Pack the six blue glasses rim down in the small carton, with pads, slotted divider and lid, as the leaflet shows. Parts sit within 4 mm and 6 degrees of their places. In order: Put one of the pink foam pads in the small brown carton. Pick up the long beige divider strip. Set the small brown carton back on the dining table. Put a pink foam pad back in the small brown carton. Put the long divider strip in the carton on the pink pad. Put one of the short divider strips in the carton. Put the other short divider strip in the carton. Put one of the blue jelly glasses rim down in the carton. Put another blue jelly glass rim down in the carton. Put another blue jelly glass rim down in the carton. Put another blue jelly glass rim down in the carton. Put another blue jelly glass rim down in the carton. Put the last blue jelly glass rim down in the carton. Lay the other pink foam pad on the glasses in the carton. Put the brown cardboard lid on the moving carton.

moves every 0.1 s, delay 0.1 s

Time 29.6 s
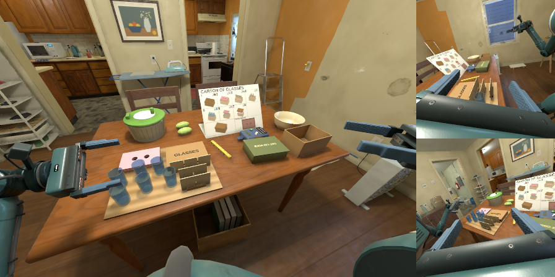C536 R581541314415507552553512584110e611598244 L443567320591507540534539415110e405607239 E491536

hold
B501498501
B503493504
B506486507
B509479511
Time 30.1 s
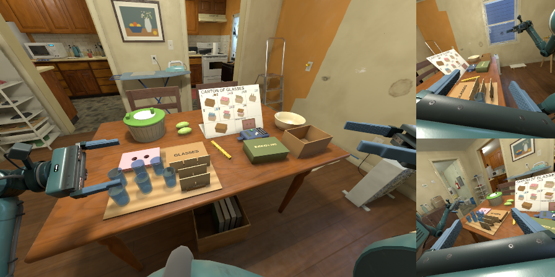C536 R581541314415507552553512584110e610598243 L443567320591507540534539415110e404607239 E491536

B511474514
B513470516
B514467517
B514466518
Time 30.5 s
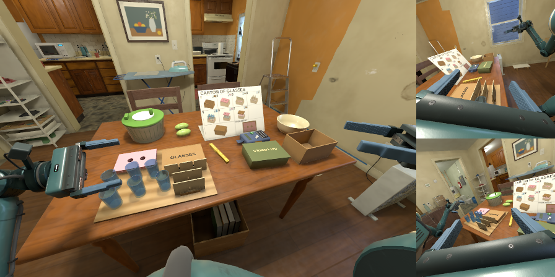C536 R581541314415507552553512584110e609598242 L443567320591507540534539415110e403607239 E491536

B514466518
B514468517
B513471515
B510476512
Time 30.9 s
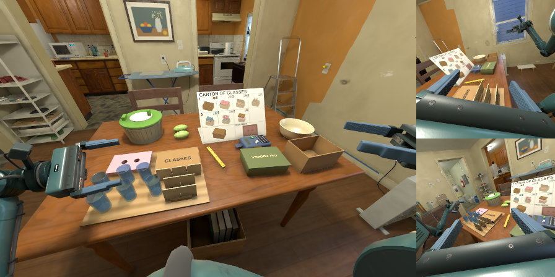C536 R581541314415507552553512584110e609598242 L443567320591507540534539415110e403607238 E491536

B507482509
B505489506
hold
hold
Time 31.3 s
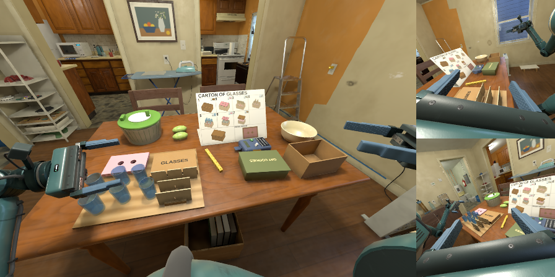C536 R581541314415507552552512584110e610598243 L443567320591507540534539415110e404607239 E491536

hold
hold
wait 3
R499500501
R497500502499499500500
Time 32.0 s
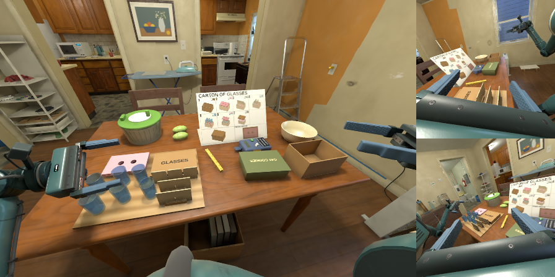C536 R581541314415507552553512584110e611598244 L443567320591507540534539415110e405607239 E491536

R493500504498498499500e502498507
R489500507498497499500e502498512
R485500509497496498500e502497515
R482500510496495498500e503495518
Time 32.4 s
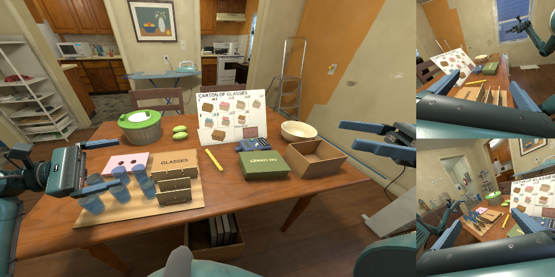C536 R578541316414509550550514585110e611598246 L443566320591507540534539415110e405607239 E491536

R479500510495494497500e504493520
R476501512495494496500e505491522
R474501512494494494500e505489524
R472502512493495493500e505487526
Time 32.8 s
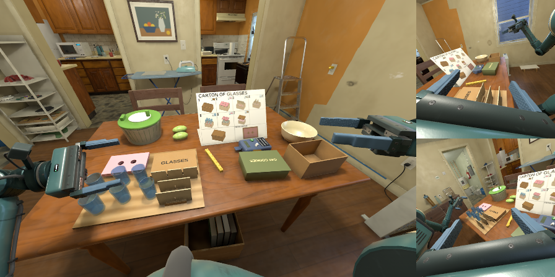C536 R569541320410516541544517588110e613595255 L443566320591507540534539415110e405607239 E491536

R471503511493495492500e505485526
R471504511492496491500e506482526
R472506511492497489500e506479525
R474508510492499488500e506477524
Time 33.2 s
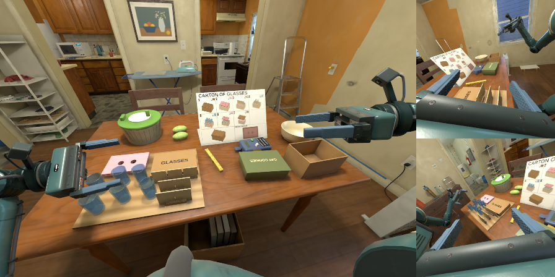C536 R557543325411531532540522589110e616588266 L443566320591507540534539415110e405607239 E491536

R477510509492500487500e506475522
R481512509492502486500e507474519
R486513510493504485500e507472516
R491515510493506485500e507472513
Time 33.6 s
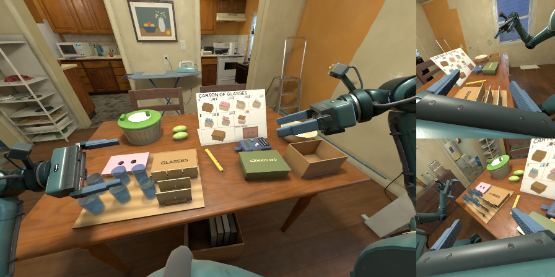C536 R547547330419551527545525586110e619577275 L443566320591507540534539415110e405607239 E491536

R496516510494508485500e507472510
R501517510494509485500e508472507
R506516510495511486500e508471504
R511515511495512487500e508474501
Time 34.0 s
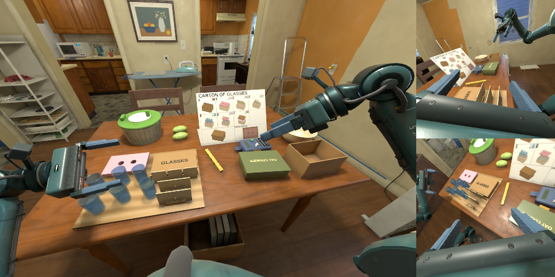C536 R545554334436571529559521578110e622565280 L443567320591507540534539415110e405607239 E491536

R515515510496512487500e507476499
R519514510497513488500e507478496
R521513508497513490500e507480494
R522512507497513491500e506484494
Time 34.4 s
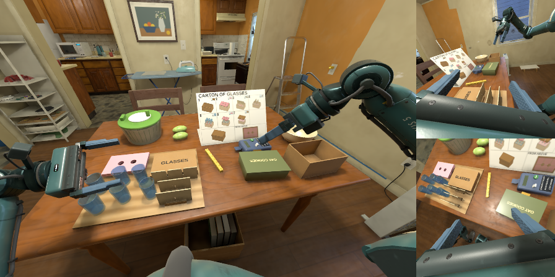C536 R551561339456583534576513564110e625555280 L443567320591507540534539415110e405607239 E491536

R522511506498513492500e505484493
R521509505499511493500e506486491
R520508504499510494500e505489492
R518507503499509495500e502492496
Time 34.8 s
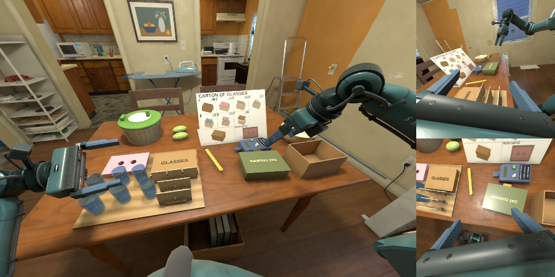C536 R561566341473588538587506548110e627549276 L443567320591507540534539415110e405607239 E491536

R515505502499508496500e503494495
R512503502499506497500e502496497
R509502501500504498500e501496497
R505502500500502499500e501497498
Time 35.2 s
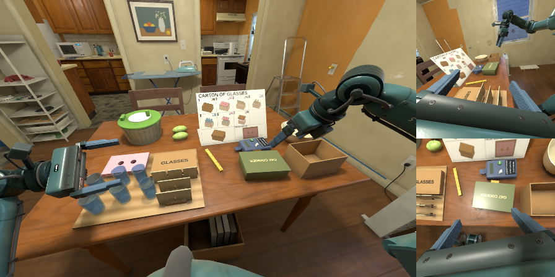C536 R567568342483590539593501538110e629546274 L443567320591507540534539415110e405607239 E491536

R502501500500501499500
hold
hold
hold
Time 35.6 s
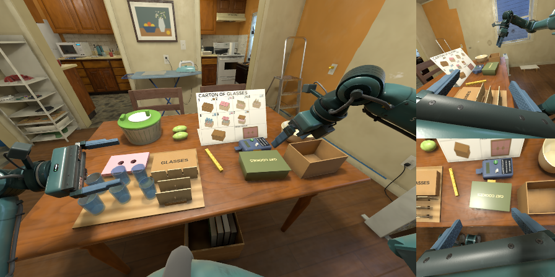C536 R569568342485591540593500536110e629545274 L443566320591507540534539415110e405607239 E491536

L495505508494494501460
L490511516489489503460
L488513519487487503460
L488512519486487503460
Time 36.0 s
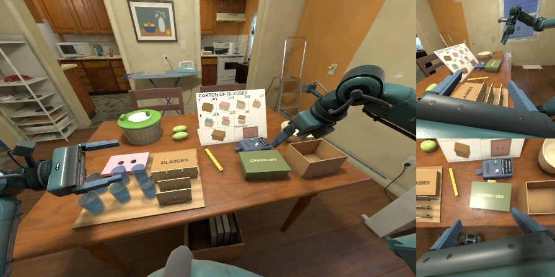C536 R569568342485591540593500536110e629545274 L441569323588512546540533415096e403606238 E491536

L488513519486486504460
L487513518487486504468
L487513517487487503500
L487513518487487503500
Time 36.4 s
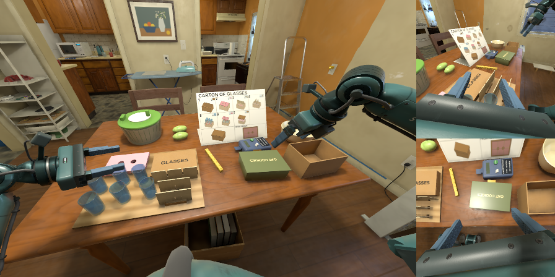C536 R569568342485591540593500536110e629545274 L436574331576527559555519419060e398603238 E491536

L487513518486487503500e494492509
L487513517486486504500
L488512517487486504500
L487513516487487504500
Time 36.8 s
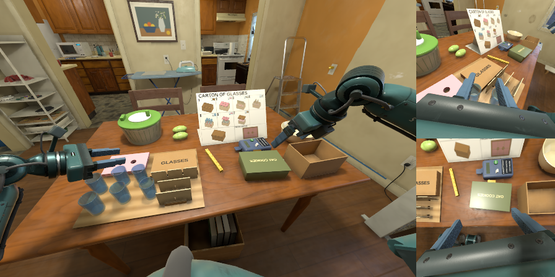C536 R569568342485591540593500536110e629545274 L430580339563543565570507429046e395600242 E491536

L487513516487487503500
L487513516487487503500
L487513516487487503500
L487512516487487504500
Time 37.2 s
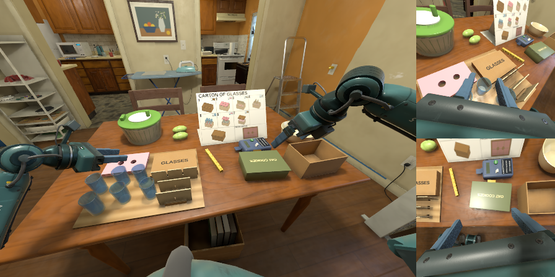C536 R569568342485591540593500536110e629545274 L425585346547558566582498443046e393595248 E491536

L487512515486487504500
L487512515486486504500
L488512514487486503500
L488512514487487503500e508492524
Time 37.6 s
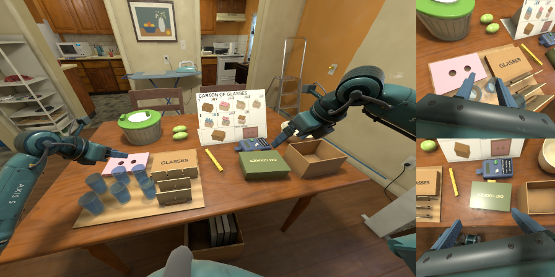C536 R569568342485591540593500536110e629545274 L419591352531574560592493461046e393591257 E491536

L487512514487487504500
L488512514487487504500
L489513512487487504500
L490514511487487503500
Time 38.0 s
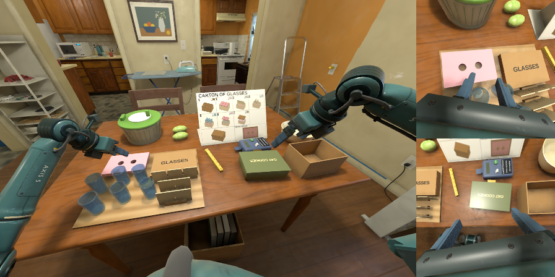C536 R569568342485591540593500536110e629545274 L414596358516585549598492481046e396586267 E491536

L490516510487487503500
L491517508487487504500
L493518507487487504500e507483519
L493518506487488503500e505481517
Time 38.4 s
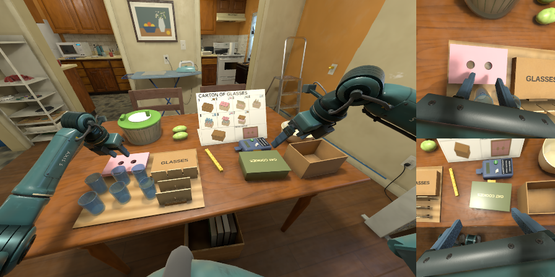C536 R569568342485591540593500536110e629545274 L409604363502595531600496504046e401579278 E491536

L494512504492492502500e502485512
L498506501496496501500e500492505
L499501500
hold
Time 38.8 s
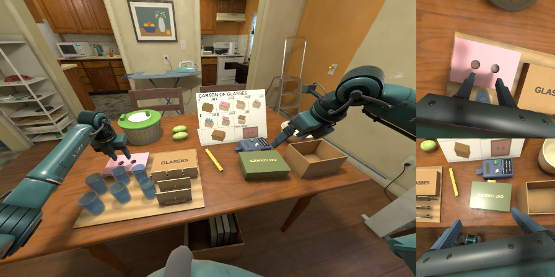C536 R569568342485591540593500536110e629545274 L408609364497598521599500515046e402575281 E491536

L500500501500500500500
hold
hold
hold
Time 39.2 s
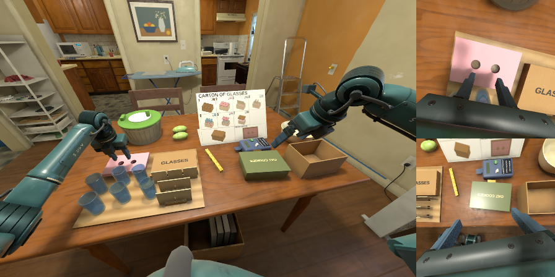C536 R569568342485591540593500536110e629545274 L408609365497598520599500515046e402575282 E491536

L499509505495500499500
L497517510489500498500
L498519512488500498500
L498517511489499499500
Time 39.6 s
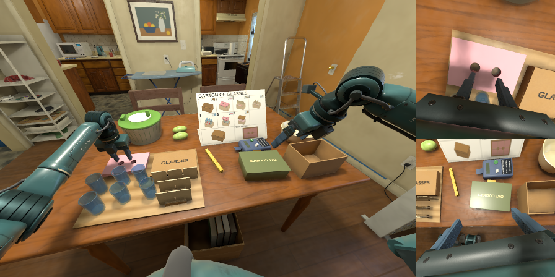C536 R569568342485591540593500536110e629545274 L407613367499599510599499515046e406572286 E491536

L498514508492500499500
L499511504496500500500
L499511501498500500500
L499510501
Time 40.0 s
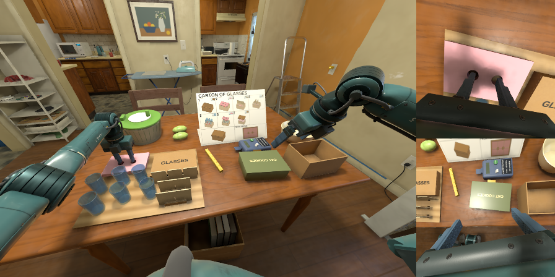C536 R569568342485591540593500536110e629545274 L406619370500600500599500516046e416562295 E491536

L500507501
L500504500
hold
hold
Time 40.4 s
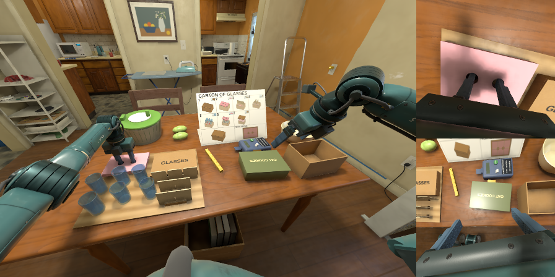C536 R569568342485591540593500536110e629545274 L406622370500600500599500516046e419561296 E491536

L500500500500500500478
hold
hold
hold
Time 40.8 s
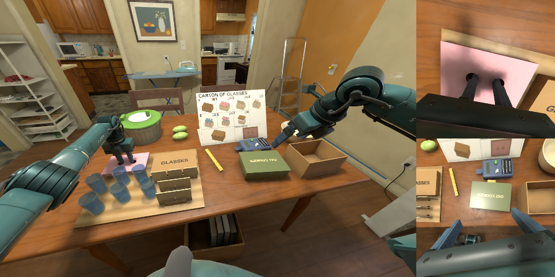C536 R569568342485591540593500536110e629545274 L406622370500600500599500516030e419561296 E491536

hold
hold
L500500500500500500495
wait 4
L500481500500500500490
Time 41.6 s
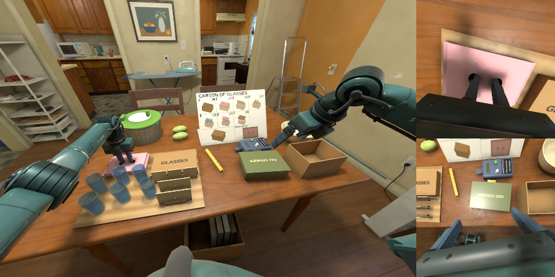C536 R569568342485591540593500536110e629545274 L406622370500600500599500516026e419561296 E491536

L500462500500500500490
L500453500
L500454499
L499454499
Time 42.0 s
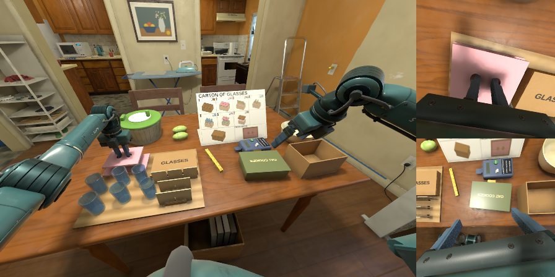C536 R569568342485591540593500536110e629545274 L406609370500600500599500516023e415558296 E491536

L500457500500500500496
L501473500
hold
hold
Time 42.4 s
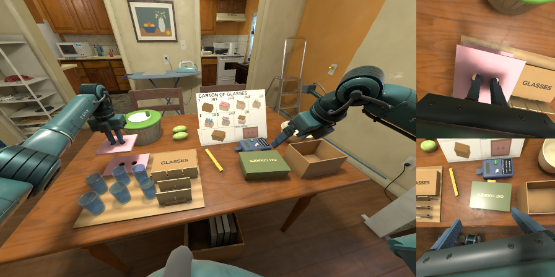C536 R569568342485591540593500536110e629545274 L406592370500600500599500516021e414551297 E491536

hold
L500500500
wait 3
B500498500
B501494500
B501491500
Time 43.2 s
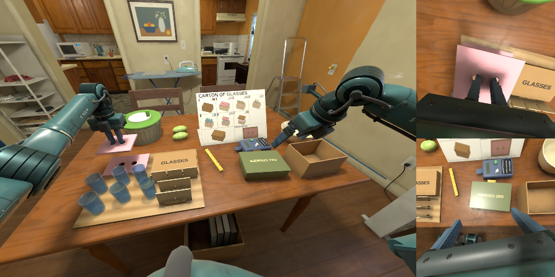C536 R569568342485591540593500536110e629545274 L406593370500600500599500516020e414551297 E491536

B501488500
B502485500
B503482500
B503479500
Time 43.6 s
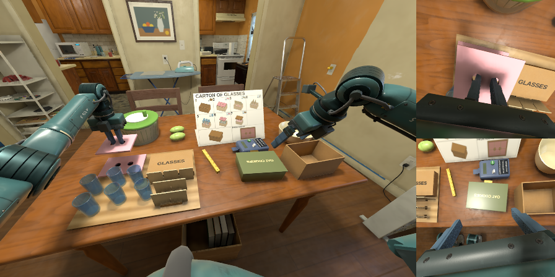C536 R569568343485591540593500536110e629545274 L406593370500600500599500516020e414551297 E491536

B503476500
B503474500
B503472499
B503470499
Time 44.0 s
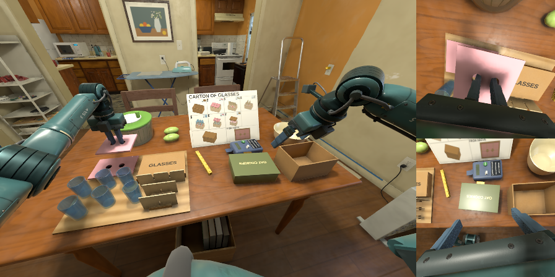C536 R569568342485591540593500536110e629545274 L406593370500600500599500516020e414551297 E491536

B504468500
B504466500
B505464500
B505463500
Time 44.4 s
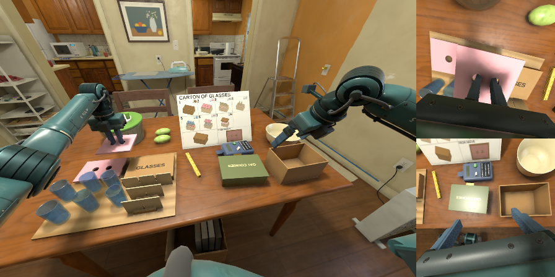C536 R569568342485591540593500536110e629545274 L406593370500600500599500516020e414551297 E491536

B505462500
B504461500
B505460500
B505460499
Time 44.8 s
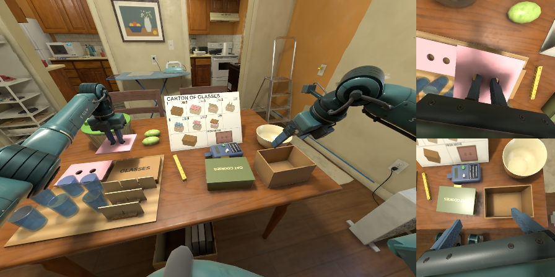C536 R569568342485591540593500536110e629545274 L406593370500600500599500516020e414551297 E491536

B505460499
B505460500
B505460500
B505461500
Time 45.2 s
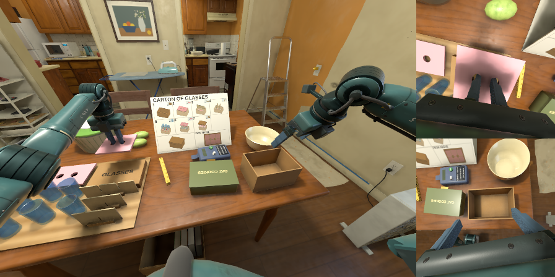C536 R569568342485591540593500536110e629545274 L406593370500600500599500516020e414551297 E491536

B505462500
B505463500
B504464499
B504465499
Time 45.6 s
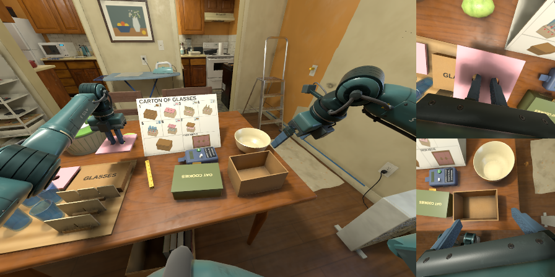C536 R569568342485591540593500536110e629545274 L406593370500600500599500516020e414551297 E491536

B504467500
B504469500
B503471500
B503473500
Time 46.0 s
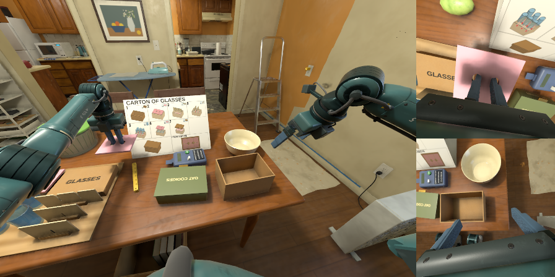C536 R569568342485591540593500536110e629545274 L406593370500600500599500516020e414551297 E491536

B503476500
B503479500
B503481500
B502484500
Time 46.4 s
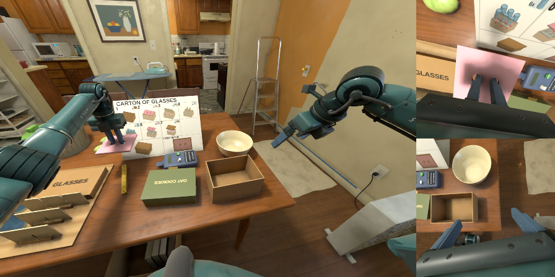C536 R569568342485591540593500536110e629545274 L406593370500600500599500516020e414551297 E491536

B501487500
B501490500
B501493500
B501496500
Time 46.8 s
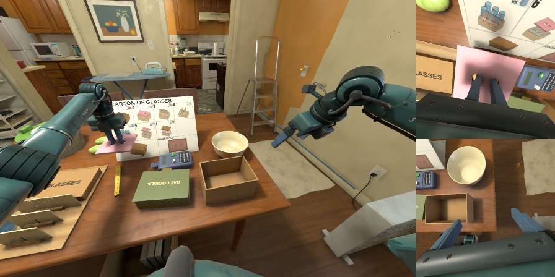C536 R569568342485591540593500536110e629545274 L406593370500600500599500516020e414551297 E491536

hold
hold
hold
hold
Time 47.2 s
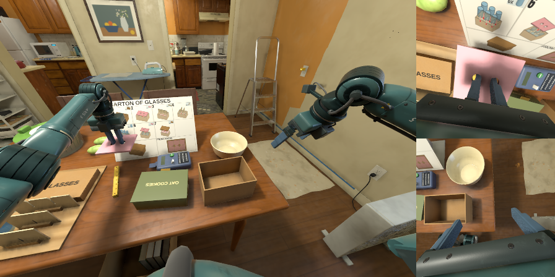C536 R569568342485591540593500536110e629545274 L406593370500600500599500516020e414551297 E491536

R500511503500500500460 L516500495501500500500
R500522506500500500460 L531500489503499501500
R501523506500500500460 L540500484503499501500e484525487
R501513503500500500460 L546500482504499501500e484515488
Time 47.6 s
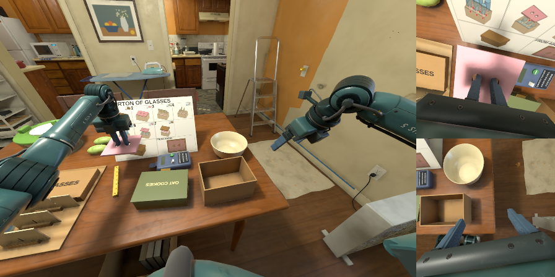C536 R569574344485591539593500536090e629545273 L415592367499600503599500517020e411557294 E491536

R500504500500500500460 L551501481504499501500e487507491
R500500499500500500467 L553501480504499500500e491501495
R500500500 L552500480503499500500e494494498
L553500481503499500500e498488502
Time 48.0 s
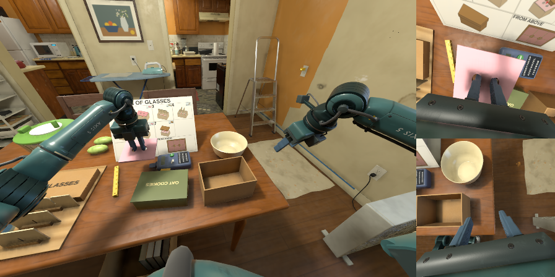C536 R569576344485591539593500536054e629546273 L436593359498600509598501518020e406561290 E491536

L553500481504499500500e503488505
L553500480504499500500e510495507
L553500480504499501500e515493510
L552501481504499501500e519493512
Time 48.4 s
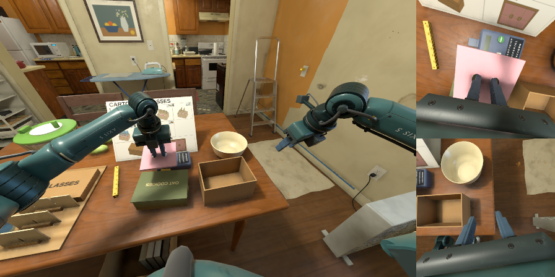C536 R569576345485591539593500536044e629546273 L459593350497599515598500519020e407558292 E491536

L552500482504499500500e523496512
L552499481504499500500e526492513
L552499481504499501500e529490513
L552500481504499501500e535492513
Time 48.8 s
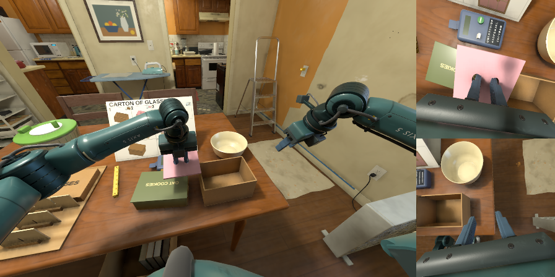C536 R569576345485591539593500536044e629546273 L481592342495598521598500521020e416554297 E491536

L545500484503499500500e531492510
L528500490502500500500e519490506
L511500496501500500500e508491503
L503500499
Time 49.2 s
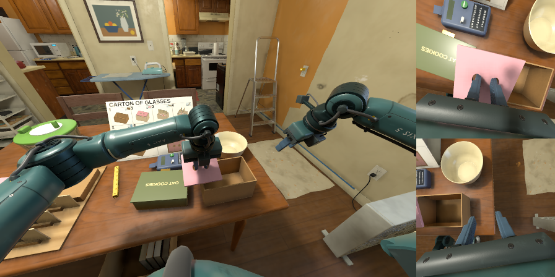C536 R569576345485591539593500536044e629546273 L497593336494597525598500522020e428551301 E491536

hold
hold
L500500500
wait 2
L522503505498500499500
L545506510495501499500
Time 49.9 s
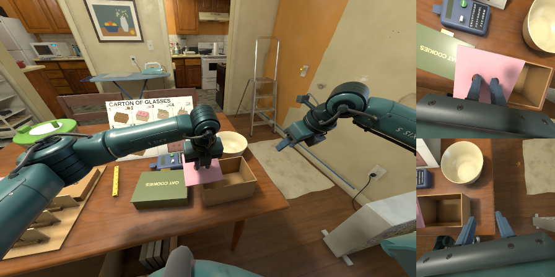C536 R569576345485591539593500536044e629546273 L497592336494597525598500522020e429549301 E491536

L554509512494501499500
L549511511495501499500
L530517507497501499500
L513521503498500499500
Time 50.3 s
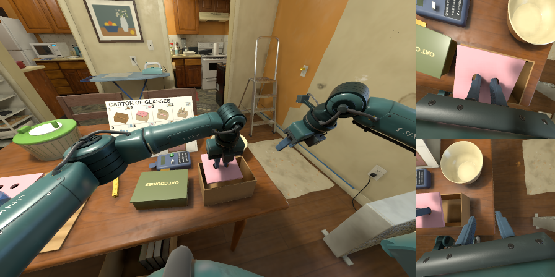C536 R569576345485591539593500536044e629546273 L516596341496598517598501521020e450549303 E491536

L503517500495500498500
L501510497490500497500
L501508497490500497500
L501510499493500498500
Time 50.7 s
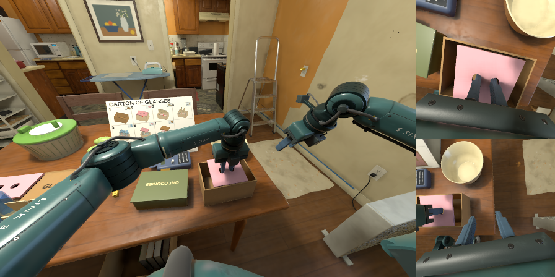C536 R569576345485591539593500536044e629546273 L520603341498600509598500521020e454553302 E491536

L500516501495500499500
L500523501497500499500
L500529501
L500532501
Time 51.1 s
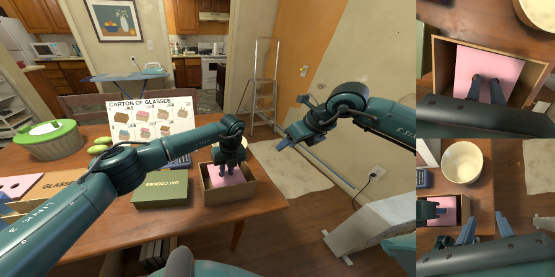C536 R569576345485591539593500536044e629546273 L520610341500600500598500521020e456556301 E491536

L500533500
L500531500500500500500
L500523500
L500514500
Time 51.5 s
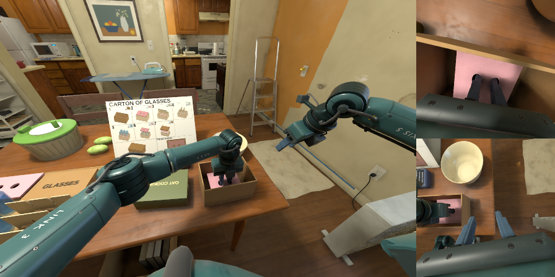C536 R569576345485591539593500536044e629546273 L520623341500600500598500521020e458563299 E491536

L500506500500500500500
L499502500
hold
hold
L500500500500500500516
